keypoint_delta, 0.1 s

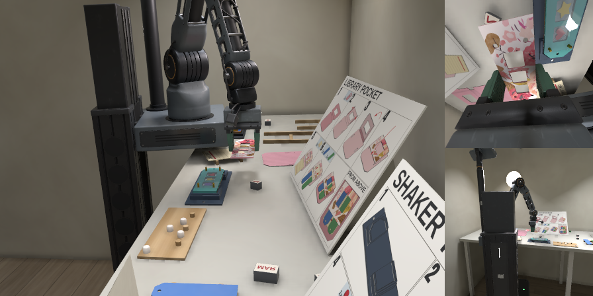R 44 308 1056, 1 100 1, -99 1 12, 57. Base. Camera 401, -1 28 96, 100 5 0

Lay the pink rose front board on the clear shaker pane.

R457513469489501500508500497 B500500500
